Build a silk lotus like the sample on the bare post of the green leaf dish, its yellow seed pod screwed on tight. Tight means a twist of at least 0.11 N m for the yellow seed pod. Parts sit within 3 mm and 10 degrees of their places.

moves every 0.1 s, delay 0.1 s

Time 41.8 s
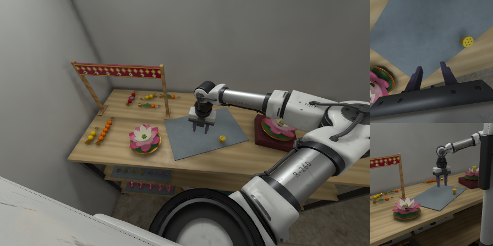C550 R523639351500600500597500476044e581555290

R555503500
R549508500
R541515500
R525518500
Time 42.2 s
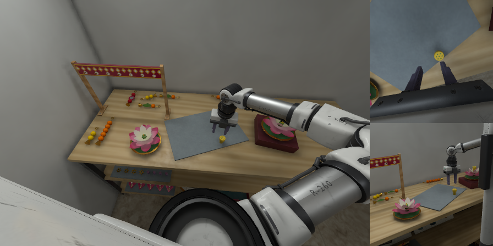C550 R545642351500600500597500476044e588556277

R510515500
R502508500
R500503500
hold
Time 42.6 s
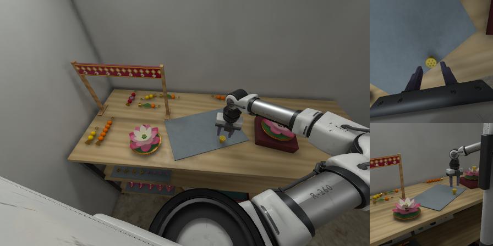C550 R550647351500600500597500476044e589560274

hold
hold
R499507500499499500500
R499514499
R500519500
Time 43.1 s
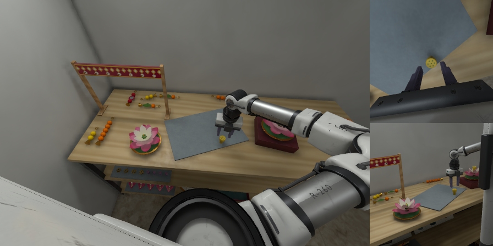C550 R550649351500600499597500476044e589560275

R500519500
R500515500
R501510500
R501505500
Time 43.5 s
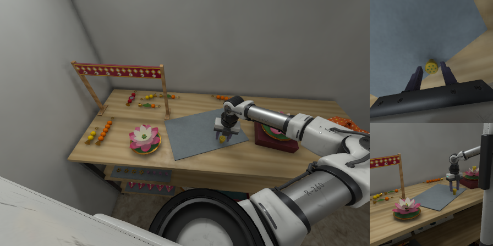C550 R550656350500600499597500477044e589565277

R500503500
hold
hold
R500500499500500500460
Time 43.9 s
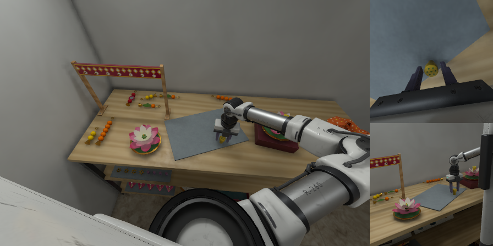C550 R550658351500600499597500477044e589565277

R500500499500500500460
R500500500500500500460
hold
R500500500500500500469
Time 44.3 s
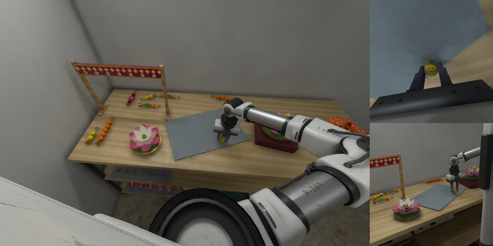C550 R550658350500600499597500477030e589565277

hold
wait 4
R500491500
R499480500
R498466500
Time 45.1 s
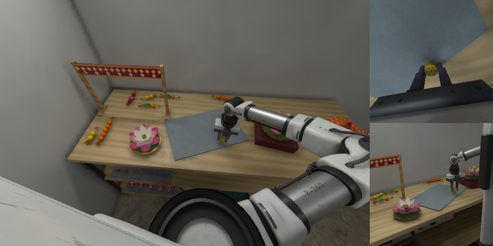C550 R550655350500600499597500476029e589565276

R495456500500499500500
R482458500500497500500
R467467500500496500500
R455482501500495500500
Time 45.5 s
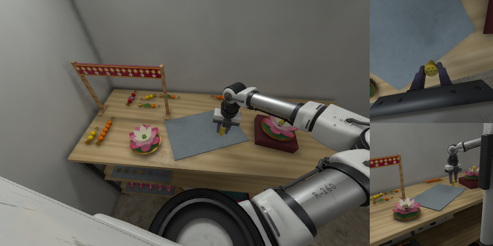C550 R544638351500600500598500479029e588555275

R450494501500494500500
R447499501500493500500
R447500501500493501500
R447500501500493501500
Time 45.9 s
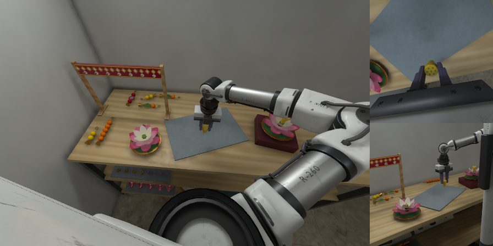C550 R522635351501600500599499488029e582552286

R447500500500493500500
R447500500500493500500
R447500501500493500500
R447500501500494501500
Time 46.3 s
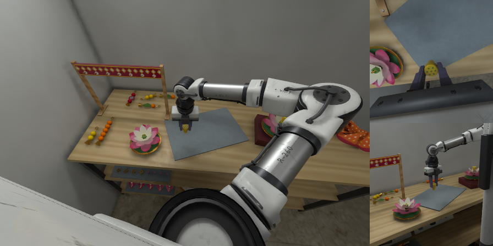C550 R499635352501600500600499499029e573553301

R447500500500494501500
R447500500500493500500
R447500501500493500500
R447500501500493500500
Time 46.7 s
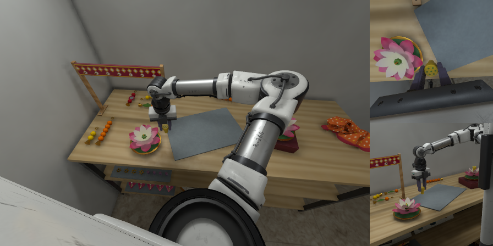C550 R476635352501600499600499509029e558554316

R448500500500493501500
R452503500500494501500
R459506500501495500500
R474509500501497500500
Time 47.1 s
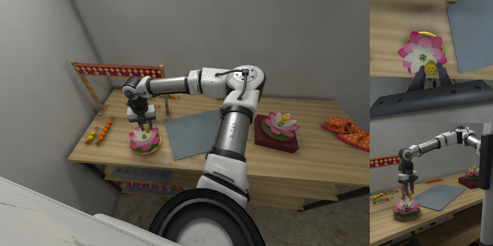C550 R454636353501600499598499518029e540557327

R489510500
R497507501
hold
hold
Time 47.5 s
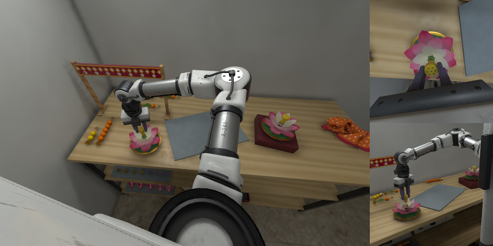C550 R449639353501600500598499520029e533559330

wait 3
R500502499
R500504499
R500505500
R500505500
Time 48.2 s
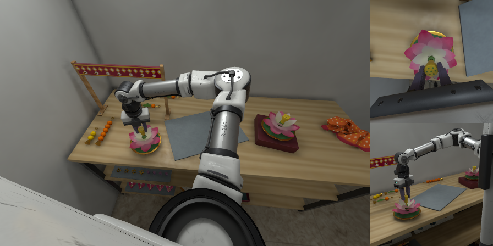C550 R449640353501600500598499520029e534560330

R500505500500499500500
R500505500
R500505500
R500503500
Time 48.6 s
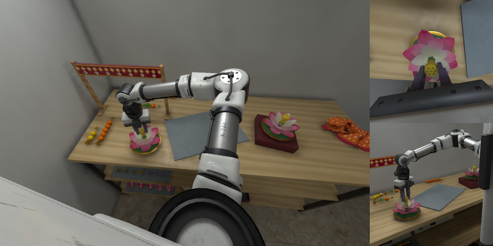C550 R449642353501600500598499521029e533561330

hold
hold
R499501500500523500500
R499501500500547500500e498491499
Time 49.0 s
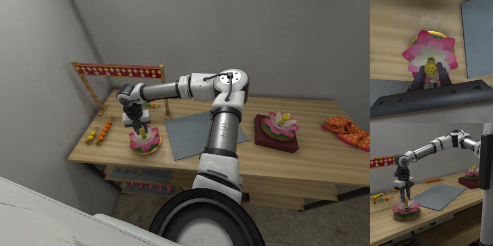C550 R449643353501600500598499521029e533561330

R499501500500555500500
R499501500500555500500
R499501500500555500500
R499501500500555500500
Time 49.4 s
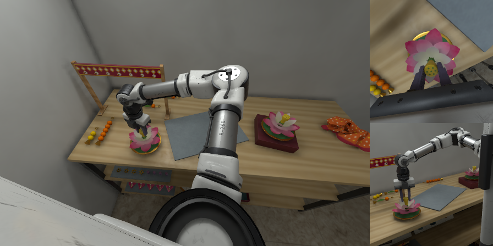C550 R449643353501600499585499448029e532558330

R499501500500555500500
R499501500500555500500
R499501500500555500500
R499501500500555500500
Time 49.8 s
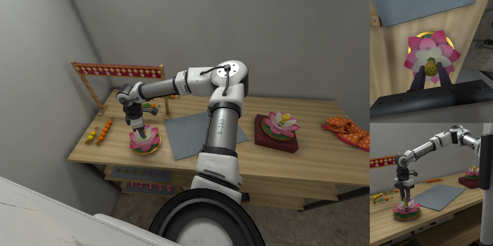C550 R449643353500600499518499402029e531555330

R499501500500555500500
R499501500500553500500
R499501500500540500500
R499501500500526500500
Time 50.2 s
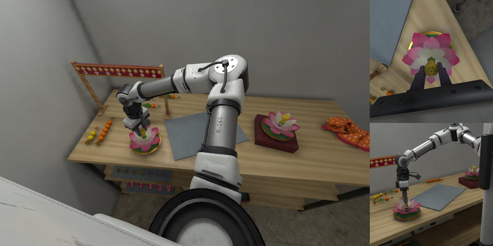C550 R449643353500600500441500420029e529551329

R499501500500519500500
R499501500500518500500
R499501500500518500500
R499501500500520500500
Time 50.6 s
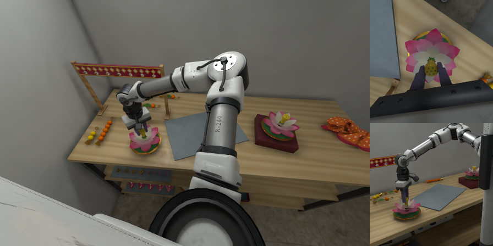C550 R449643354500600500417500445029e528549329

R499501500500533500500e503505501
R500501500500547500500
R500501500500554500500
R500501499500555500500e502505501
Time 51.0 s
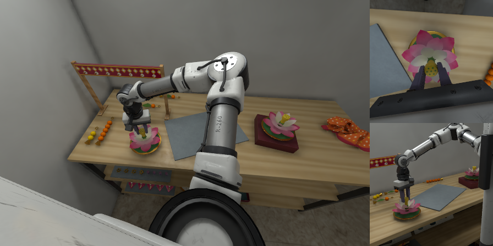C550 R449643353500600500400500491029e528549329

R499501499500555500500
R499501499499553500500
R499501500500540500500
R499501500500526500500e499499500
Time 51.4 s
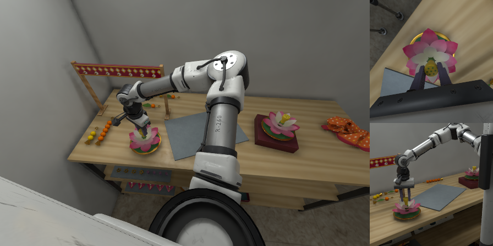C550 R449643353501600500426501567029e528548329

R499501500500519500500
R499501500500518500500
R499501500500518500500
R499501500500520500500
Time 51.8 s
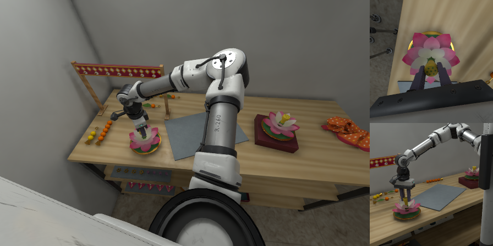C550 R449643353501600500453501588029e527547328

R499501500500533500500
R499501499500544500514
R499501500500531500507
hold
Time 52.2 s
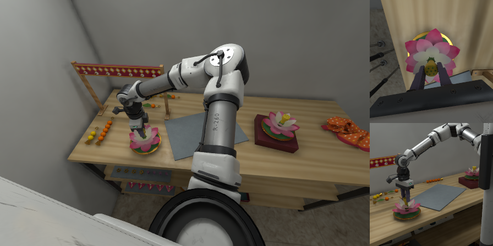C550 R449644353501600500500500600029e526544328

hold
hold
hold
R500500500500478500500
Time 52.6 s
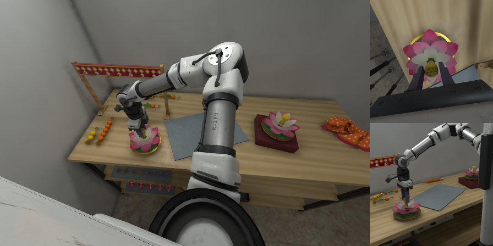C550 R449644353501600500509500600036e525544328

R500500499500457500500
R501500499500449500500
R500500500500449500500
R500500500500449500500
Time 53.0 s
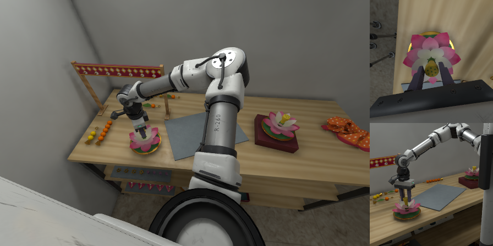C550 R449644353501600500450501587036e527547328

R500500501500448500500
R500500500500448500500
R500500500500449500500
R500500500500449500500
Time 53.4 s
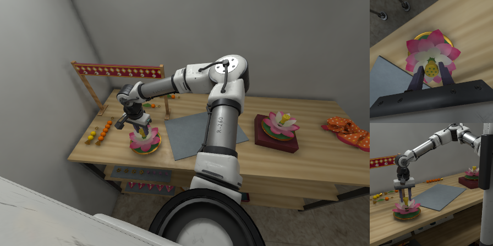C550 R449644353501600500404501526036e530551329

R500500500500448500500
R500500500500448500500
R500500500500449500500
R500500500500449500500
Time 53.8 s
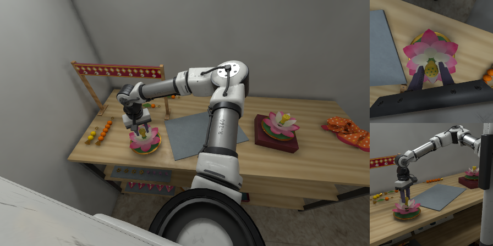C550 R449644353501600500413500451036e531555330

R500500500500448500500
R500500500500448500500
R500500500500449500500
R500500500500449500500
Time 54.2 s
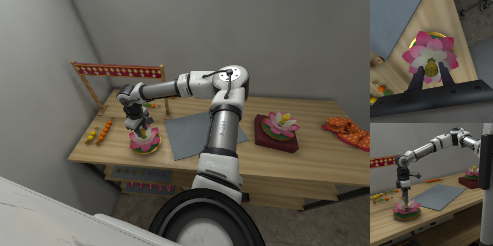C550 R449643353501600500473500404036e532559330

R500500500500448500500
R500500500500448500500
R500500500499448500500
R500500500499449500500
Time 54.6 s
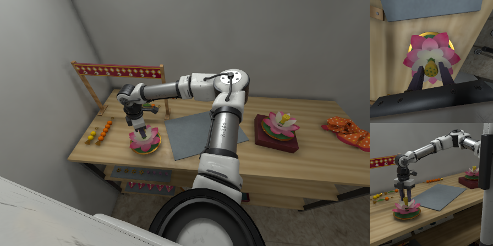C550 R449643353500600500549500413036e533561330

R500500500500449500500
R500500500500448500500
R500500500500448500500
R500500500500449500500
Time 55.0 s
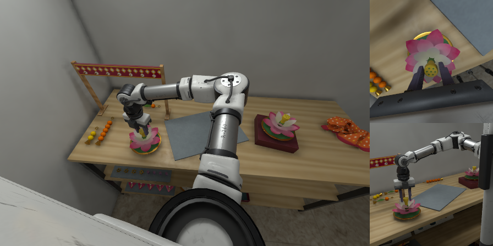C550 R449643353501600499596499472036e534564331

R500500499500449500500
R500500500500448500500
R500500500500452500500
R500500500500470500500
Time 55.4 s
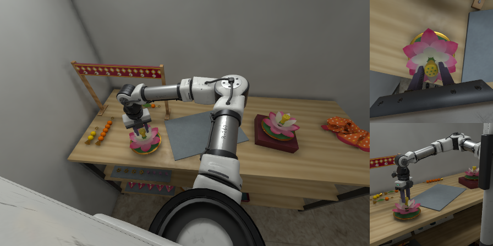C550 R449643353501600500588500548036e534566331

hold
hold
R500500500500500500463
hold
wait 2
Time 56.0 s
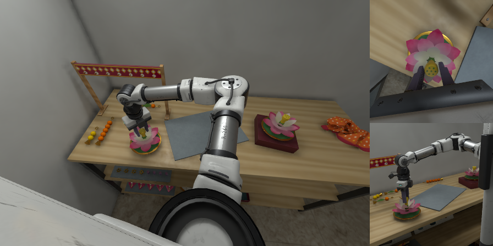C550 R449643353501600500578500562036e535566331

hold
hold
R500500500500504500500
R500500500500524500500
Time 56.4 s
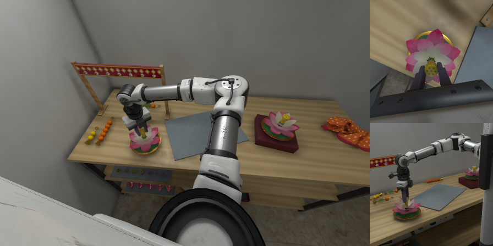C550 R449643353501600500579500562029e535566331

R500500500500544500500
R500500500500553500500
R500500500500555500500
R501500501500555500500
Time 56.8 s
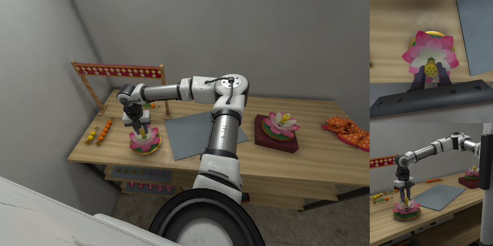C550 R449643353500600499600500502029e534565331

R501500501500555500500
R501500500500555500500
R501500500500555500500
R501500500500555500500
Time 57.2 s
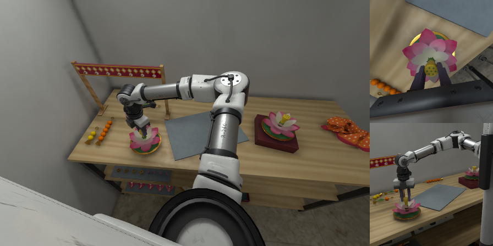C550 R449643353500600500568500427029e534563330

R501500500500556500500
R502500500500556500500
R502500500500555499500
R502500500500555499500
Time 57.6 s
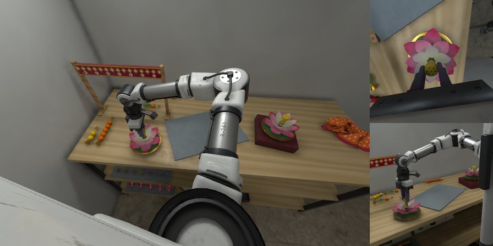C550 R449643353500600500491500400029e533561330

R502500499500555500500
R502500499500555499500
R501500499499555499500
R501500499499555500500
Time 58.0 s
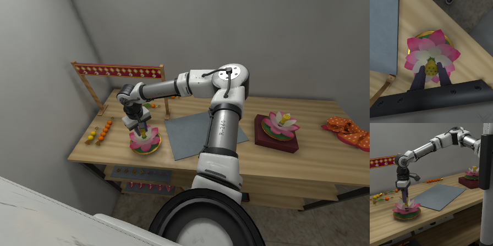C550 R449643353500600500420500439029e532557330

R501500499500555500500
R501500499499555500500
R501500499499556500500
R500500499500556500500
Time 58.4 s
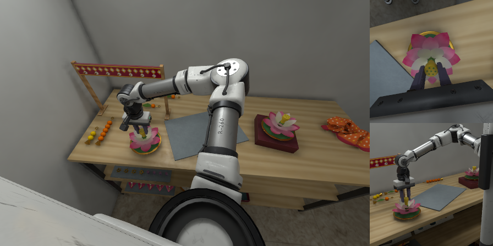C550 R449644353500600500402500518029e531554329

R500500499500555500500
R500500499499555500500
R500500499499555500500
R500500499500555500500
